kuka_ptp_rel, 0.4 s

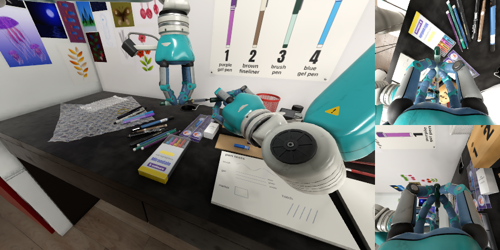R joints 91 24 -123 112 -20 -95 2, 506 -38 138, 94 33 1, -23 67 -70, 14, tips 0 -14 120, 13 0 120, 0 13 120, -13 0 119. L joints 84 32 -69 85 -88 93 134, 469 73 147, -10 -3 -100, 42 91 -7, 8, tips 0 9 121, 12 0 122, 0 -12 122, -11 0 122. Torso joints 387. Camera 167 11 253, 86 11 -50, 12 -99 0

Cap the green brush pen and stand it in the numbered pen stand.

R: GRIP(0.0)
R: SET_thumb({thumb_x 1.0, thumb_y -1.2, thumb_z -0.3})
R: SET_index({index_x -1.0, index_y 0.0, index_z 0.0})
R: SET_middle({middle_x 0.0, middle_y 0.0, middle_z -1.0})
R: SET_ring({ring_x 0.0, ring_y 0.0, ring_z 1.0})
L: PTP_REL {A1 2.09, A2 -5.86, A3 -0.56, A4 -7.67, A5 -0.25, A6 -0.12, A7 -1.47}
L: GRIP(0.6)
L: SET_thumb({thumb_x 0.0, thumb_y 0.0, thumb_z 1.9})
